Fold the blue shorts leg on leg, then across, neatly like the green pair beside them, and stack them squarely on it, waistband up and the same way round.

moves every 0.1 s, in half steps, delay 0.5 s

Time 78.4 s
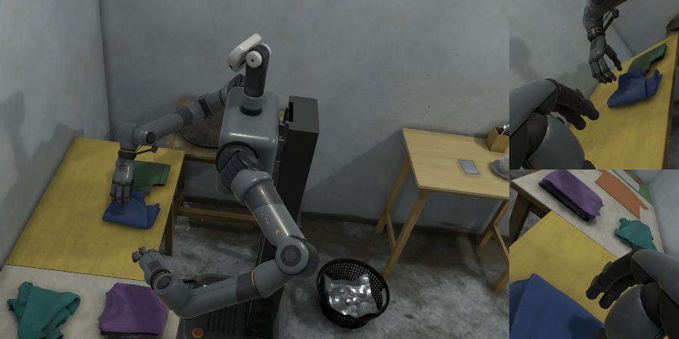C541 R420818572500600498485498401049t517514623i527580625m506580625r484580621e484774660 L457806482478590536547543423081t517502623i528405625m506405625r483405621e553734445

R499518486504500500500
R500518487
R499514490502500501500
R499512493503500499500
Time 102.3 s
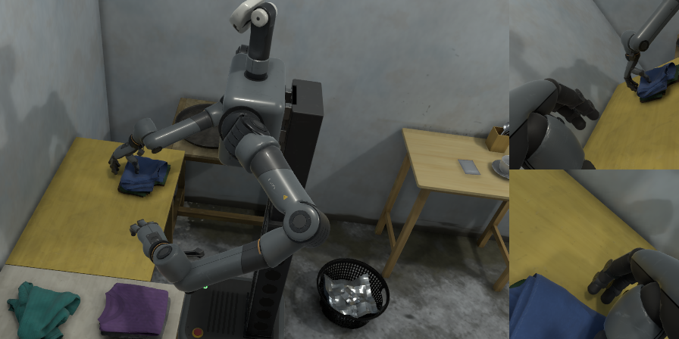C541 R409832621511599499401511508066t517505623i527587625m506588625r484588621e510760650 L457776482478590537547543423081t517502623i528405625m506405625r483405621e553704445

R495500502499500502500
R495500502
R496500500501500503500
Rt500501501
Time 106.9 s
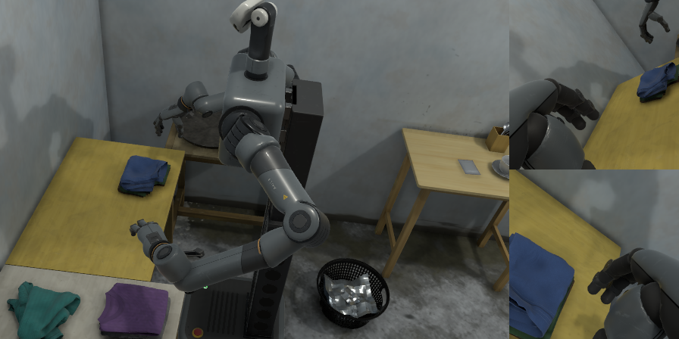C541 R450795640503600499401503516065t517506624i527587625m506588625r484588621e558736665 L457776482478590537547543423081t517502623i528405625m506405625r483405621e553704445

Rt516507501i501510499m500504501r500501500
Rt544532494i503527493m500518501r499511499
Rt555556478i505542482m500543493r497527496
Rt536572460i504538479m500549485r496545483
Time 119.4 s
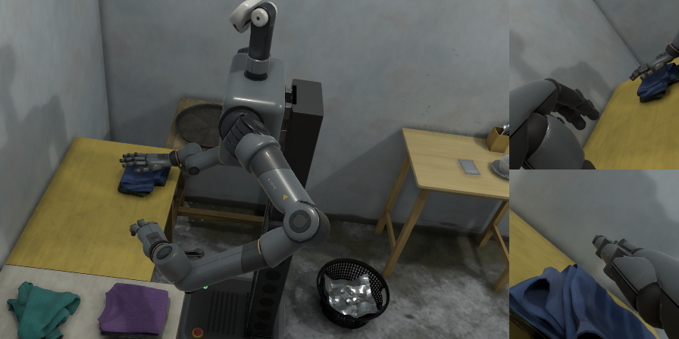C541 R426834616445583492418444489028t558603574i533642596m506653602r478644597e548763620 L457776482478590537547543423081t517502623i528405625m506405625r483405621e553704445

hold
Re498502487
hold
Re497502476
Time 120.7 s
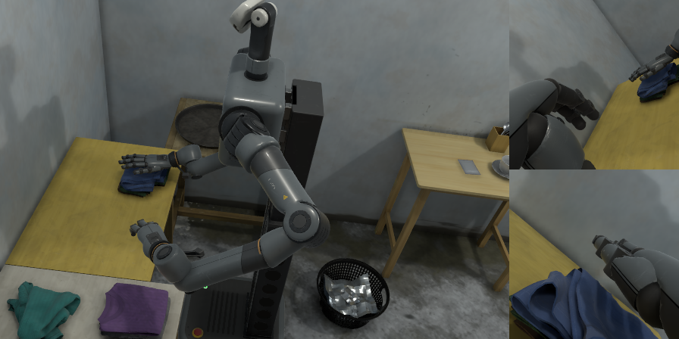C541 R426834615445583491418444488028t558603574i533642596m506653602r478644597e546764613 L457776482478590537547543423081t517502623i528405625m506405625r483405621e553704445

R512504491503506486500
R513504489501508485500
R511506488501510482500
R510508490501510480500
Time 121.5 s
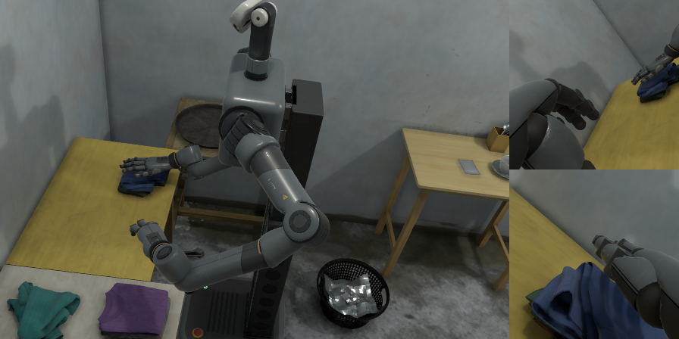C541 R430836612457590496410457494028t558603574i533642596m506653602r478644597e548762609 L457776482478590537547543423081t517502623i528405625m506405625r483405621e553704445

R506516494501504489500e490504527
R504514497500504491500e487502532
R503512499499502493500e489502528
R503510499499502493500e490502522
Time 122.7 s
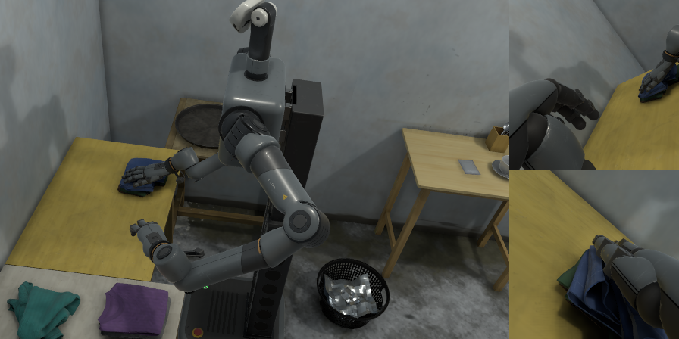C541 R434843609479598500402479502028t558603574i533642596m506653601r478644596e546763626 L457776482478590537547543423081t517502623i528405625m506405625r483405621e553704445

Rr500499500
hold
Rr500499501
hold
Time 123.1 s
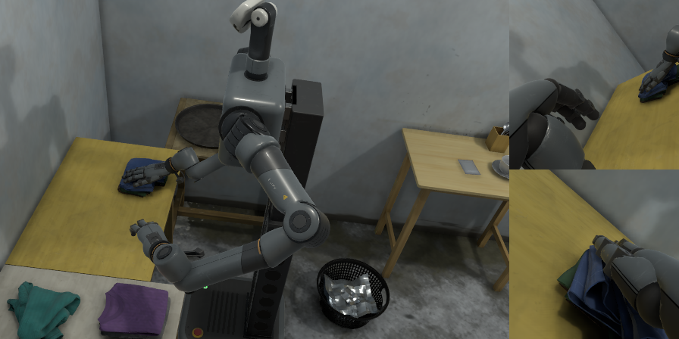C541 R434843609479598500402479502028t558603574i533642596m506653601r478645597e546763625 L457776482478590537547543423081t517502623i528405625m506405625r483405621e553704445

hold
hold
hold
R499494502r500499501
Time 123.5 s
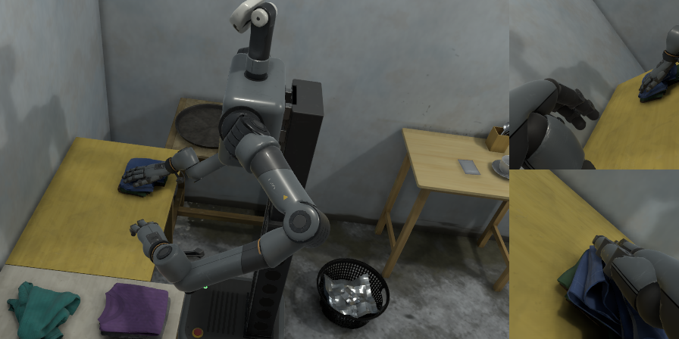C541 R434843609479598500402479502028t558603574i533642596m506653601r478644597e546763625 L457776482478590537547543423081t517502623i528405625m506405625r483405621e553704445

R499486502501498498500
R499482502
R499480502499496497500
R501478503
R503476504501496498500r500501499
R503474504501496498500
R503474504499494497500
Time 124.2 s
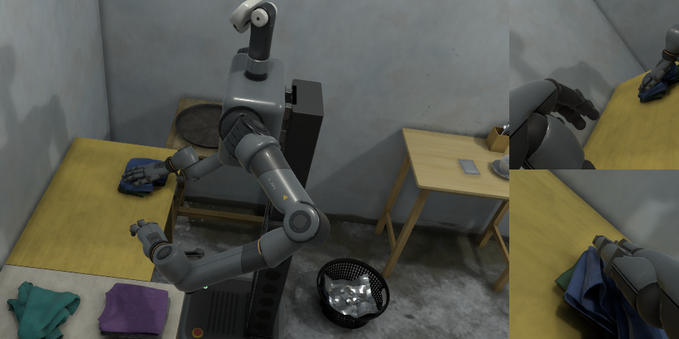C541 R434841609479598501402479502028t558603574i533642596m506653601r478644597e546763628 L457776482478590537547543423081t517502623i528405625m506405625r483405621e553704445

R502476508499492497500
R504478509500486496500
R506478514501478494500
R507478520504470493500
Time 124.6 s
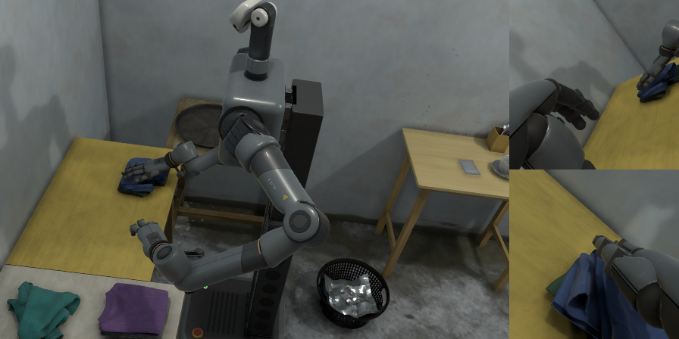C541 R434837610481598500402481499028t558603574i533642596m506653601r478644597e546761634 L457776482478590537547543423081t517502623i528405625m506405625r483405621e553704445

R511478526505464491500
R515480531503464490500
R515482535503464490500
R516482538503462490500
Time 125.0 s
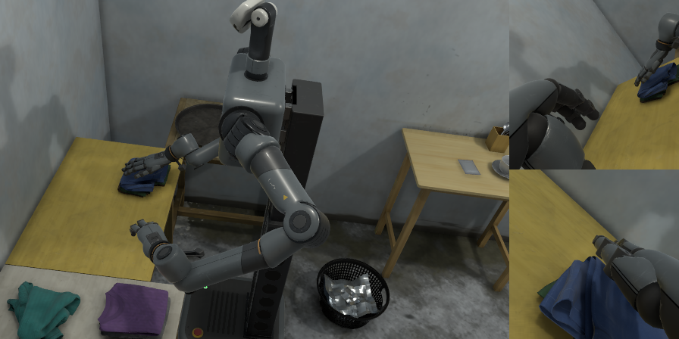C541 R435831611483599499402483492028t558603574i533642596m506653602r478645597e545758644 L457776482478590537547543423081t517502623i528405625m506405625r483405621e553704445

R514486537503462490500
R511490535504462488500
R504494530504462488500
R502496526505464491500
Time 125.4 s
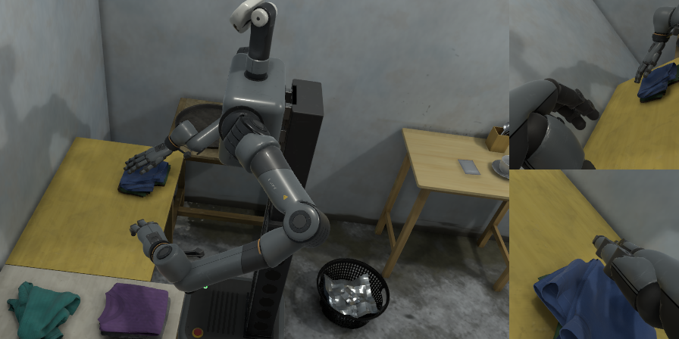C541 R437827616489599499406489467028t558603574i533642596m506653602r478645597e537747665 L457776482478590537547543423081t517502623i528405625m506405625r483405621e553704445

R499498522506464492500
R497500519506464492500
R495500518507466495500
R496502516507468495500e411440488
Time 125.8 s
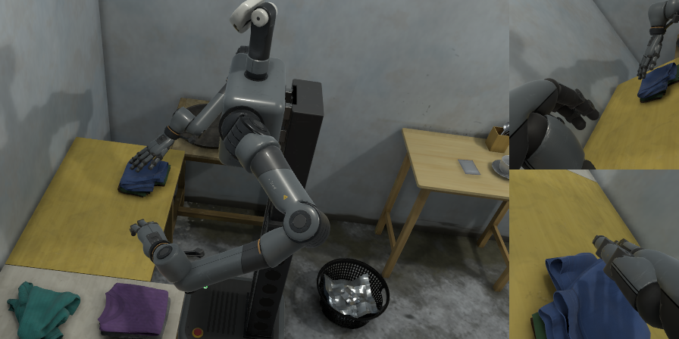C541 R441824624497600500419497442028t558603574i533642596m506653602r478645597e523728682 L457776482478590537547543423081t517502623i528405625m506405625r483405621e553704445

R496502512507468495500e399436477
R492502511507470495500e396442465
R493506510507474495500
R493506510506476497500
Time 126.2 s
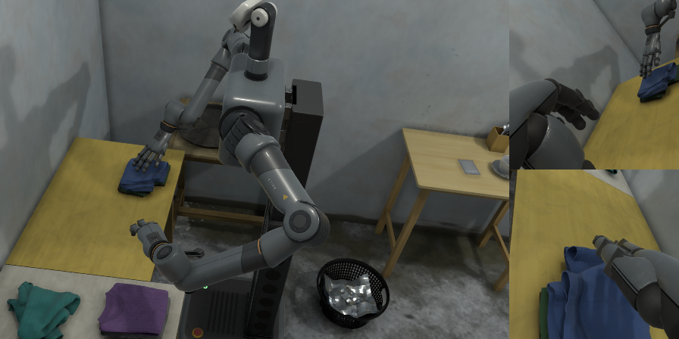C541 R441823629502600504438505421028t558603574i533642596m506653602r478645597e504712687 L457776482478590536547543423081t517502623i528405625m506405625r483405621e553704445

R494504511506478497500e414458445
R492502511506482497500e434472449 Le498500499
R494504508505484496500e462492468
R495506504504486497500e486506488 L502500501
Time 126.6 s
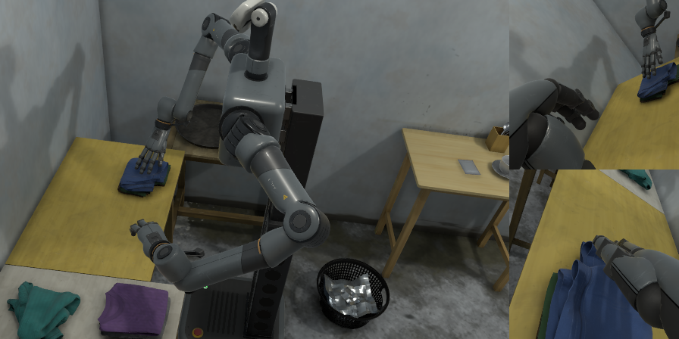C541 R440824632503599510459511410028t558603574i533642596m506653602r478645597e484700682 L457776482478590536548543423081t517502623i528405625m506405625r483405621e553704445

hold
hold
hold
hold
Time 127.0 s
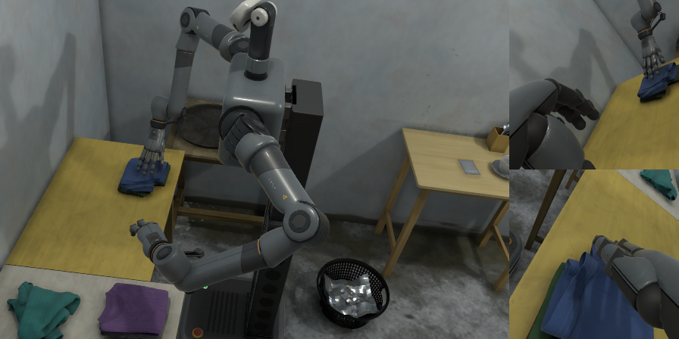C541 R438825635503599515474515405028t558603574i533642596m506653602r478645597e467691672 L456776482478590537548543423081t517502623i528405625m506405625r483405621e553704444

hold
R503500499500498500500
R504502500
R506504501500498500500
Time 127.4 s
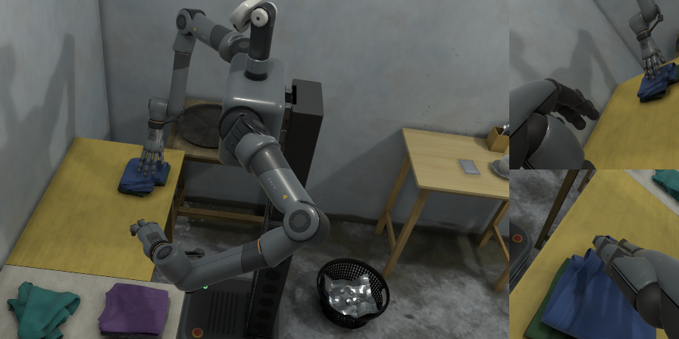C541 R438825636503599517480517403028t558603574i533642596m506653602r478645597e465692670 L457776482478590536547543423081t517502623i528405625m506405625r483405621e553704444

R506504501500498500500
R505506498500496500500
R505506498500496500500
R507506499500496500500
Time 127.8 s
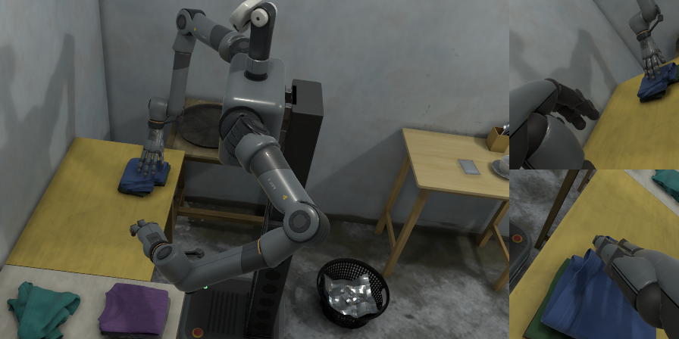C541 R438825635503599517481517403028t558603574i533642596m506653602r478645597e465692670 L457776482478590537547543423081t517502623i528405625m506405625r483405621e553704445

R507508499500494500500
R505510498
R504510497500496500500
R503510495
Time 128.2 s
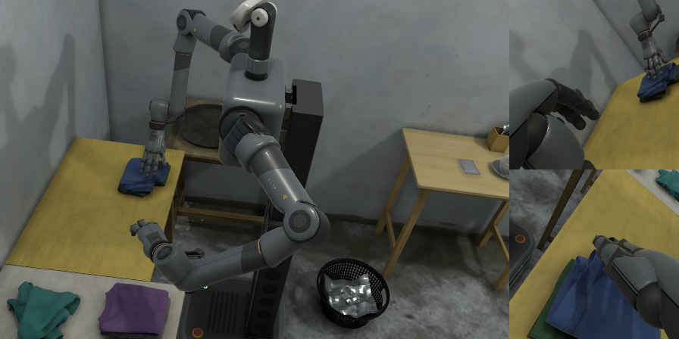C541 R439826635502599517483517403028t558603574i533642596m506653602r478645597e465693670 L457776482478590537547543423081t517502623i528405625m506405625r483405621e553704445

R503510495
R504510493
R502508492
R499504488
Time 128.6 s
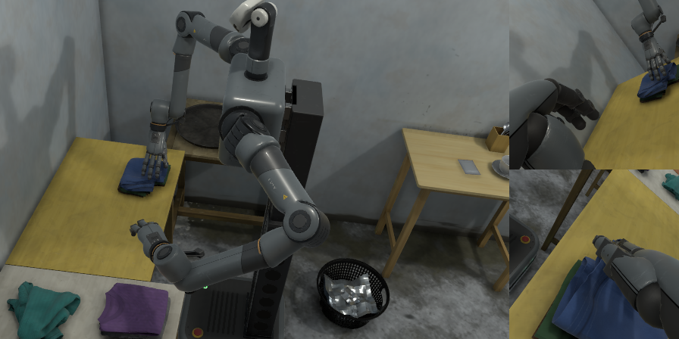C541 R440828635502599517486517402028t558603574i533642596m506653602r478645597e465694670 L457776482478590537547543423081t517502623i528405625m506405625r483405621e553704445

R500502487
R500502487
R499502486
R501502485
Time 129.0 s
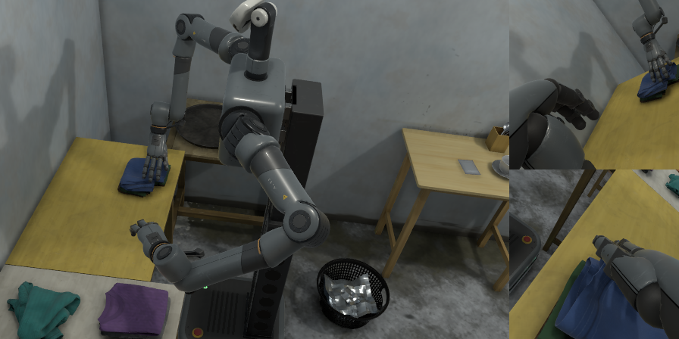C541 R441831634502598517487517402028t558603574i533642596m506653602r478645597e465696669 L457776482478590537547543423081t517502623i528405625m506405625r483405621e553704445

R500502487
R500504487
R500504487
R501504489
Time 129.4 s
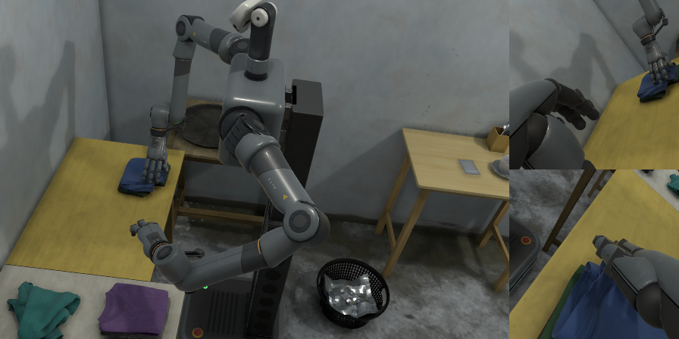C541 R441831631502598517487517402028t558603574i533642596m506653602r478645597e465698669 L457776482478590537547543423081t517502623i528405625m506405625r483405621e553704445

R499504488
R501504489
R502504492
R501504494
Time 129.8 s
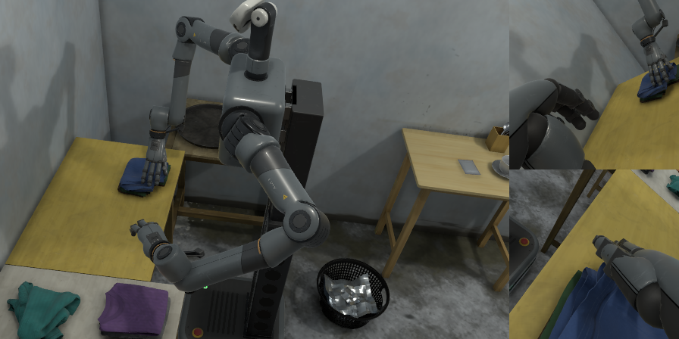C541 R441832628502598517487517402028t558603574i533642596m506653602r478645597e465699669 L457776482478590537547543423081t517502623i528405625m506405625r483405621e553704445

R501506494
R501506494
R503504495
R502504496
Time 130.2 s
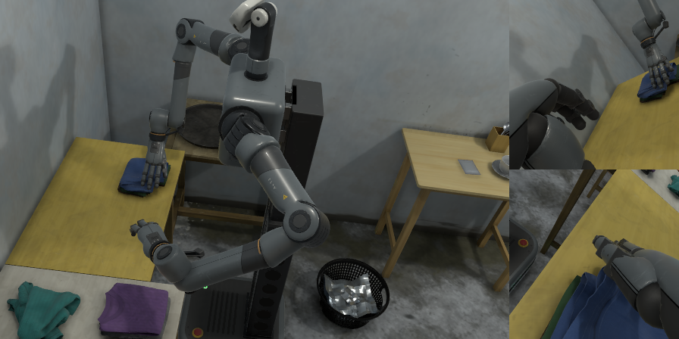C541 R441833626502598517487517402028t558603574i533642596m506653602r478645597e465701669 L457776482478590537547543423081t517502623i528405625m506405625r483405621e553704444

R502502496
hold
R500500500m500501499
hold
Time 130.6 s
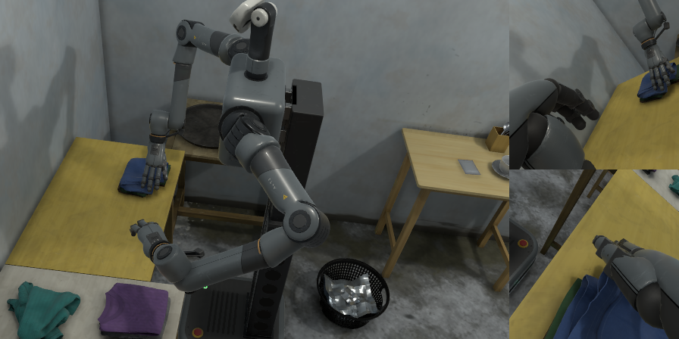C541 R441834624502598517487517402028t558603574i533642596m506653602r478645597e465703669 L457776482478590537547543423081t517502623i528405625m506405625r483405621e553704444

hold
hold
hold
Rm500499501
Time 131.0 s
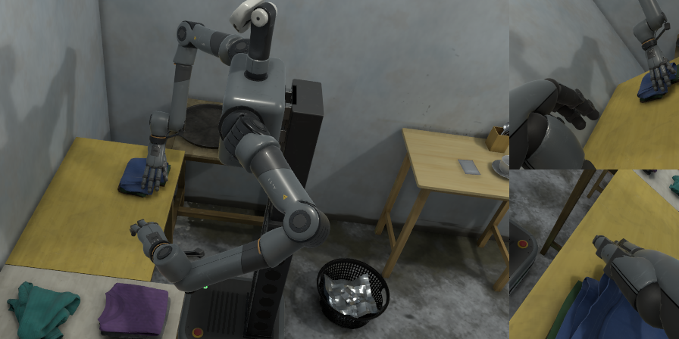C541 R442835623502599517487517402028t558603574i533642596m506653601r478645597e466703669 L457776482478590537547543423081t517502623i528405625m506405625r483405621e553704445

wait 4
R501504498
R502506496
R503508499
R503506499
R501504498
hold
hold
Rr500499501
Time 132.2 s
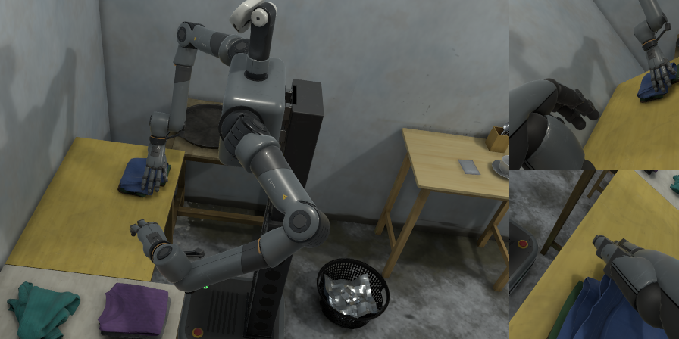C541 R442835623502599517487517402028t558603574i533642596m506653602r478645597e466704669 L457776482478590537547543423081t517502623i528405625m506405625r483405621e553704445

hold
hold
Rm500501500
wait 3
Rm500500499
hold
Rm500500499
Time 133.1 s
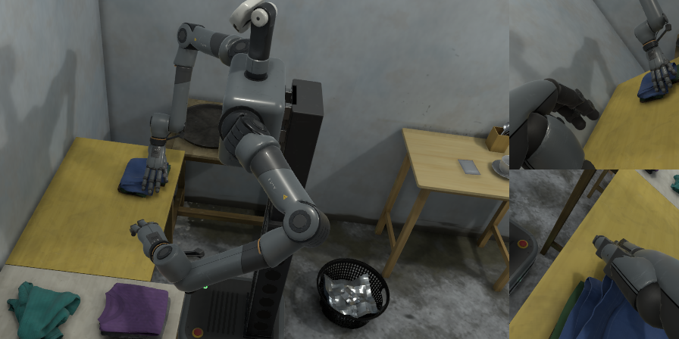C541 R442836623502599517487517402028t558603574i533642596m506653601r478644597e466705669 L457776482478590537547543423081t517502623i528405625m506405625r483405621e553704445

Rm500500501r500500499
hold
hold
Rm500499501
Rr500500501
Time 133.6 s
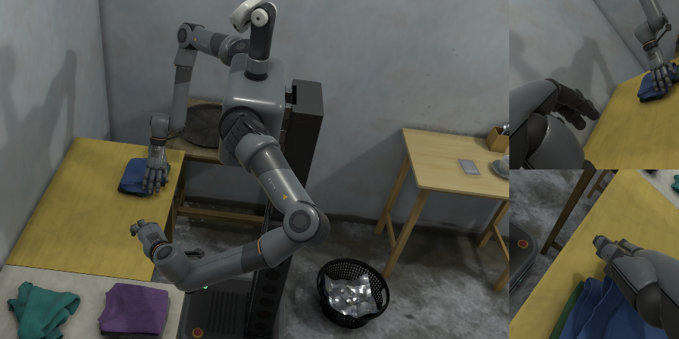C541 R442836623502599517487517402028t558603574i533642596m506653601r478644597e466705669 L457776482478590537547543423081t517502623i528405625m506405625r483405621e553704445

Rm500499500
R500496500
R500488500
R500482500
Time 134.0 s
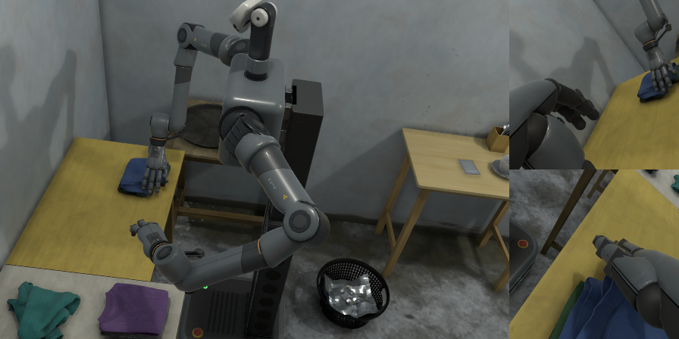C541 R442836623502599517487517402028t558603574i533642596m506654601r478644596e466705669 L457776482478590537547543423081t517502623i528405625m506405625r483405621e553704445

R501476498
R501470498
R498466499
R497464501
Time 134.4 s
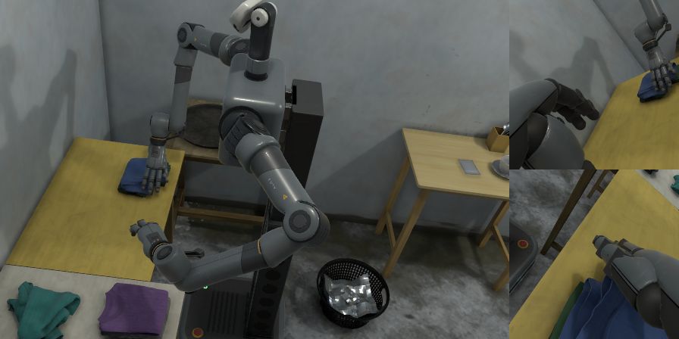C541 R442835623502599517487517402028t558603574i533642596m506652601r478644597e466705669 L457776482478590537547543423081t517502623i528405625m506405625r483405621e553704445

R495464504501504498500
R494462511501506498500
R490460519500508500500
R487462525500508500500
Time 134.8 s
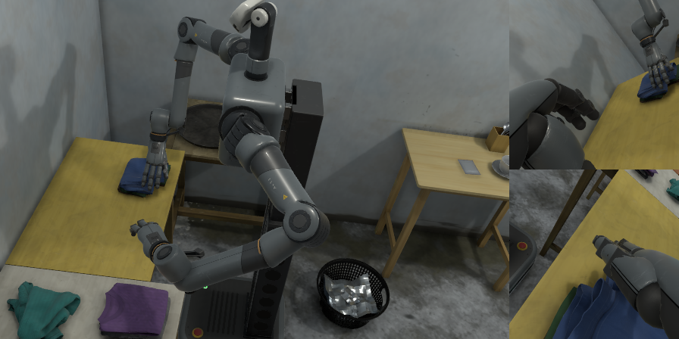C541 R442830623501598517487517402028t558603574i533642596m506652601r478644597e466700671 L457776482478590537547543423081t517502623i528405625m506405625r483405621e553704445

R485468524500506500500e507470504
R485474524500504500500e519488515
R489478526500504500500e521492516
R488472530498506499500e522486514
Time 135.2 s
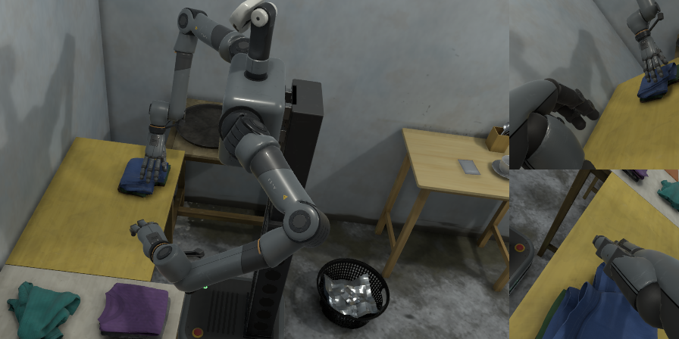C541 R441821624502598517485518403028t558603574i533642596m506652601r478644597e466692671 L457776482478590537547543423081t517502623i528405625m506405625r483405621e553704444

R484464534498508499500e527480517
R480460537501508498500e531480519
R478460536501508498500e526480514
R481464535500510500500e524478511
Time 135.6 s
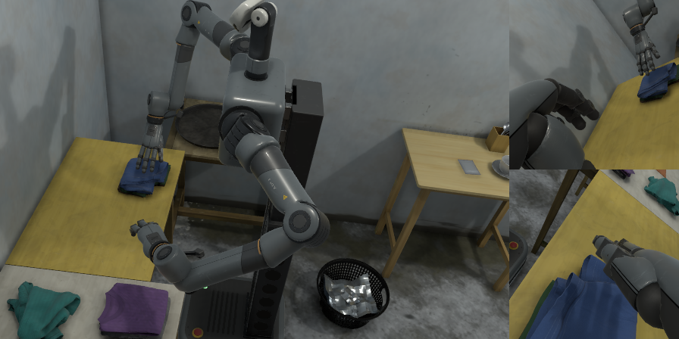C541 R438815629502598517481517403028t558603574i533642596m506652601r478644597e469686673 L457776482478590537547543423081t517502623i528405625m506405625r483405621e553704444

R481464535500510500500e524480511
R481464535500508500500e524484511
R481468535500508500500e522488510
R482472533500506500500e520492509
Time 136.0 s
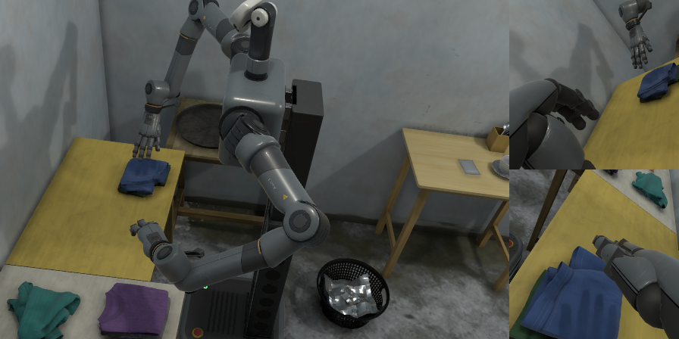C541 R434806637504598517475518405028t558603574i533642596m506652601r478644597e475682677 L457776482478590537547543423081t517502623i528405625m506405625r483405621e553704445

R480472533500506500500e519496508
R482474529500506500500e519498508
R485478528500506500500e519498508
R487482525500506500500e514506508
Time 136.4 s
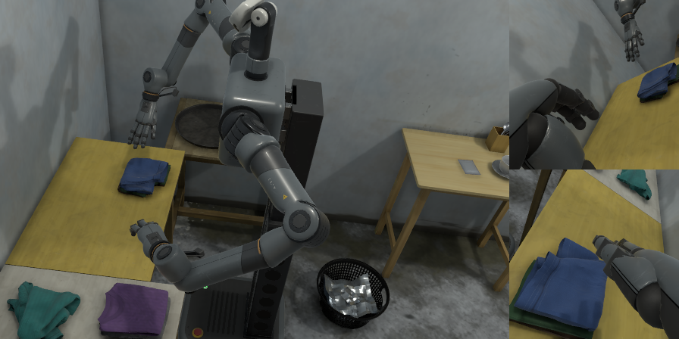C541 R430799645505599517469517407028t558603574i533642596m506652601r478644597e480678679 L457776482478590537547543423081t517502623i528405625m506405625r483405621e553704444

R488484523501504498500e514506508
R490486519500504500500
R491490516500504500500
R495494509
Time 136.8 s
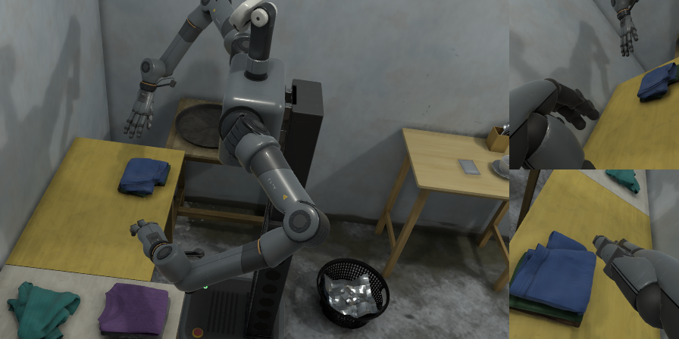C541 R426793652506599516465517408028t558603574i533642596m506652601r478644597e485676681 L457776482478590537548543423081t517502623i528405625m506405625r483405621e553704445

hold
hold
hold
hold
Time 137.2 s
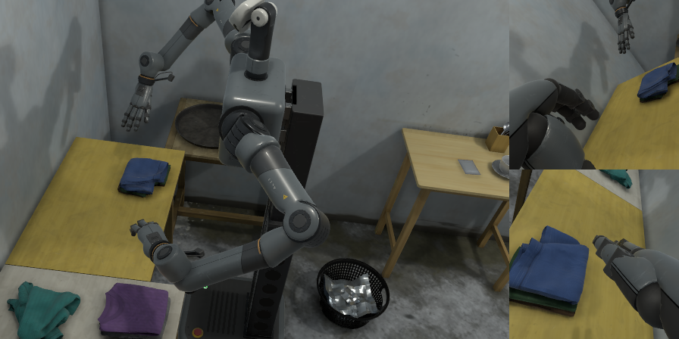C541 R424789657506599516461517409028t558603574i533642596m506652601r478644597e488677683 L457776482478590537547543423081t517502623i528405625m506405625r483405621e553704444

hold
hold
hold
hold
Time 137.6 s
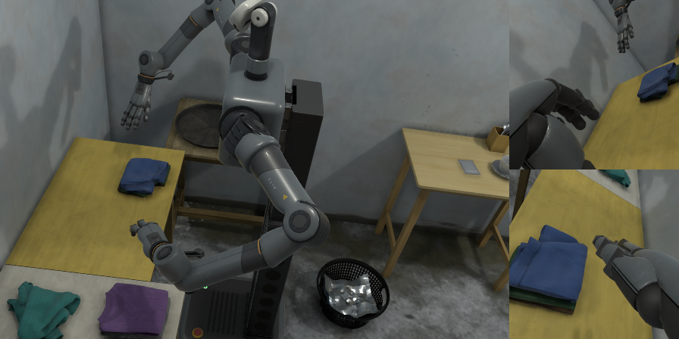C541 R423789657507598516461517410028t558603574i533642596m506652601r478644597e488677683 L457776482478590537547543423081t517502623i528405625m506405625r483405621e553704444

hold
hold
hold
hold
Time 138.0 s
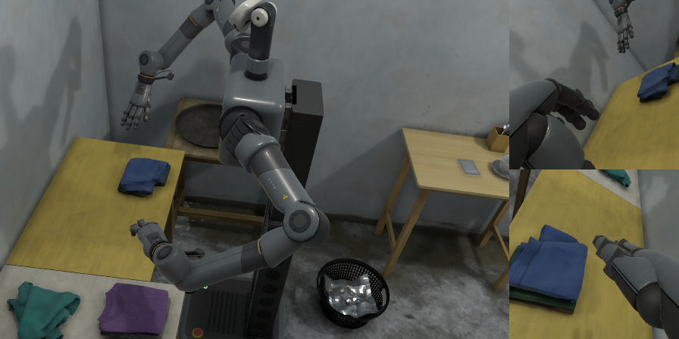C541 R423789657507598516461517410028t558603574i533642596m506652601r478644597e488677683 L457776482478590537547543423081t517502623i528405625m506405625r483405621e553704444

hold
hold
hold
hold
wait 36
done
